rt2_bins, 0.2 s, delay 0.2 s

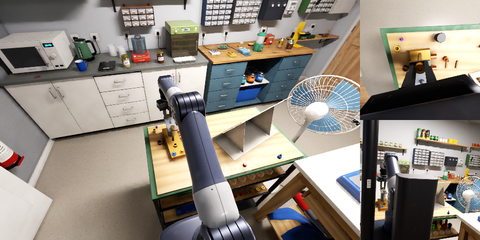R 706 27 158, 0 0 -100, 25 -97 0, 24. Base. Camera 23 132 759, 71 -19 -68, -25 -97 0

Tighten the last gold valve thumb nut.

0 128 128 128 128 128 127 164 128 128 128
